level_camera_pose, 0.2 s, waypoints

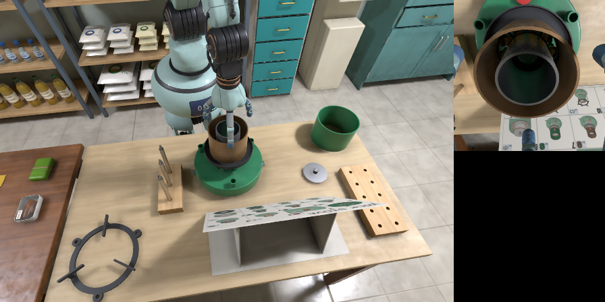R 0 519 498, 0 100 0, 90 0 -44, 142, tips 0 -80 147, 69 38 147, -68 38 147. Base. Camera 766, -1 80 61, 100 1 0
R500630374500600500590500456142t500500500i500500500m500500500 B500500500

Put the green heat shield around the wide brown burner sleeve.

R504624376500600500590500456142t500482490i517511489m482511489
